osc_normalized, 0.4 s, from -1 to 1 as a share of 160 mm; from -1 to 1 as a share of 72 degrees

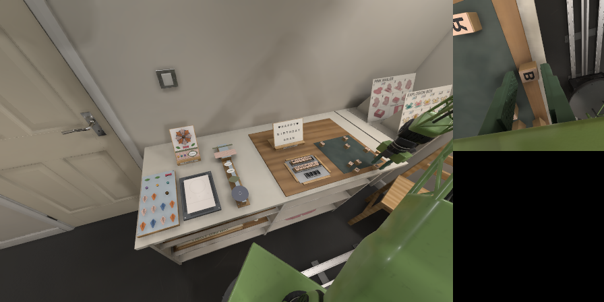R 871 -198 30, 0 0 -100, -67 -74 0, 33. Base. Camera 8 237 687, 59 36 -73, 52 -85 0

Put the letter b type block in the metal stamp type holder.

[-0.002, -0.001, -0.071, 0.000, 0.000, 0.000, 1.00, 0.000, 0.000, 0.000]
